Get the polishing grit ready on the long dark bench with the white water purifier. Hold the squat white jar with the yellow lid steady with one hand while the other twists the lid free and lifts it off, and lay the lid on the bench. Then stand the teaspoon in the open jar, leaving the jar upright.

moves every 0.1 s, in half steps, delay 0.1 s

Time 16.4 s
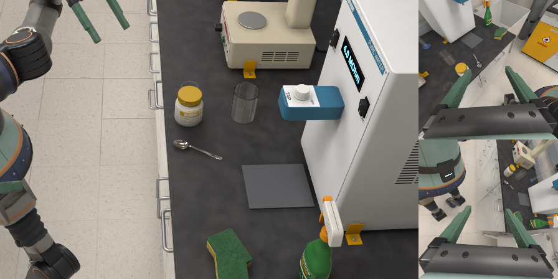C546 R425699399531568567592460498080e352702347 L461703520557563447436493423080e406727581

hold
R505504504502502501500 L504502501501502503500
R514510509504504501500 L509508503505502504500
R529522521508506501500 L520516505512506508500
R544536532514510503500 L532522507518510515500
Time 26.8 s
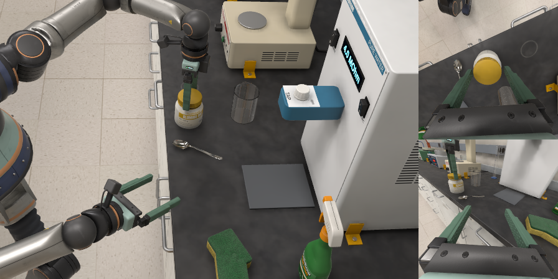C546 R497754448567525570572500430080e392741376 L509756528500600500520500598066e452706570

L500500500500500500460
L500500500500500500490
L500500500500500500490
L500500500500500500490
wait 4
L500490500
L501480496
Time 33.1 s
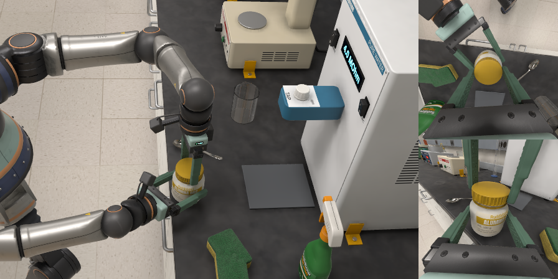C546 R513763462567525570572500431074e404744401 L510750459500600500450500587064e483709523

R501500498 L499500502502396501500e500494500
L499500502502396501500
L499498502502396501500
L497500501502394501500
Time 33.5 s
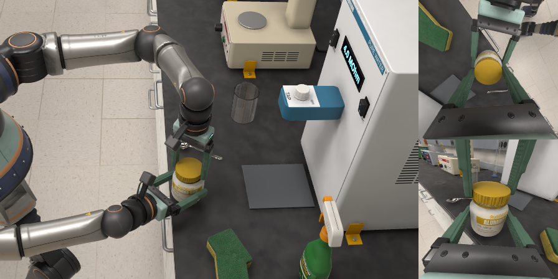C546 R513763462567525570572500431074e404744401 L510750459500600500404500527064e483709523

L497500501502392501500
L497500501502396501500
L497498501501396503500
L497498501501396503500e501494498
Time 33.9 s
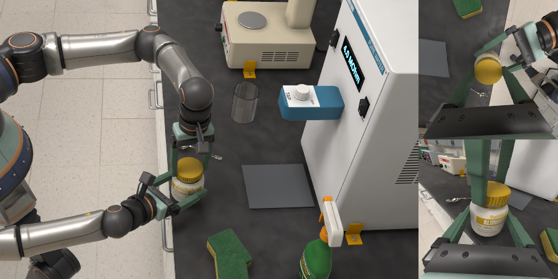C546 R513763462567525570573500431074e404744401 L510750459500600499413500450064e483709523

L497500501501394503500
L497500501501396503500
L498500499501396503500
L498498499501396503500
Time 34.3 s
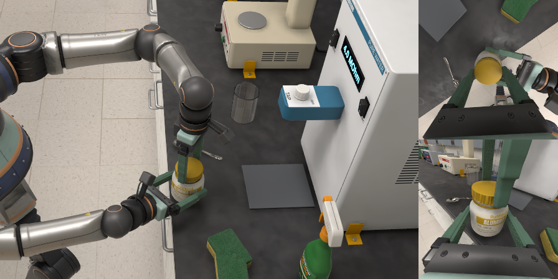C546 R513763462567525570573500431074e404744401 L510750459500600499475499403064e483708524

L496498499501396503500e497490501
L496498499501394503500
L498498499501394503500
L498498499501394503500
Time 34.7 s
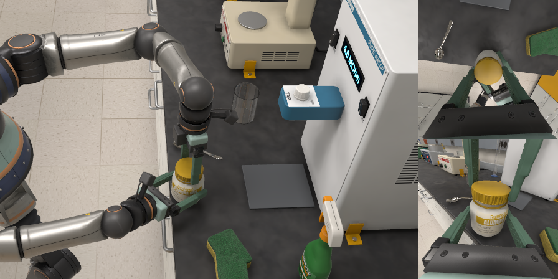C546 R513763462567525570572500431074e404744401 L510749459501600500551499414064e483707524

L497500501501394503500
L497498501502400501500
L498494499502424501500
L498490499500450500500
